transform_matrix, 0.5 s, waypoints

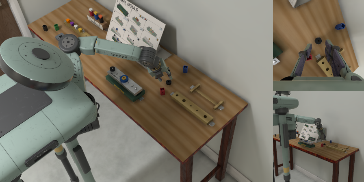R 722 30 79, 41 3 -91, 79 -51 34, 42. Base. Camera -108 -880 1437, 37 53 -76, 75 -66 -9
matrix: 0.452 0.790 0.413 0.722 0.862 -0.507 0.026 0.030 0.230 0.345 -0.910 0.079; gripper: 0.042
base: 0.000 0.000 0.000

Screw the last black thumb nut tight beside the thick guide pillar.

matrix: 0.502 0.865 -0.004 0.751 0.865 -0.502 0.002 0.031 0.000 -0.005 -1.000 0.035
